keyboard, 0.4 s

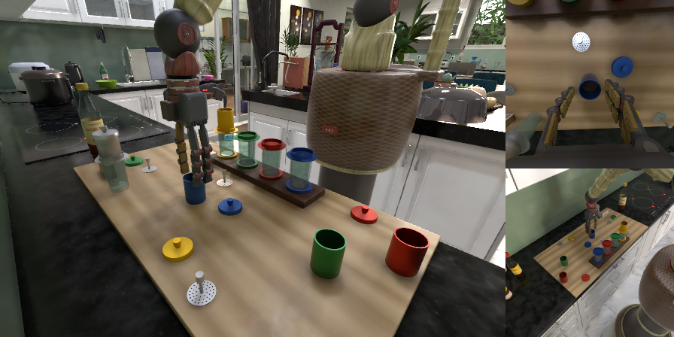R -138 251 509, 0 100 0, 70 0 -72, 66. Camera 341, 0 43 90, 100 -1 0

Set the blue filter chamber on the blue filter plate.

> f13 x40
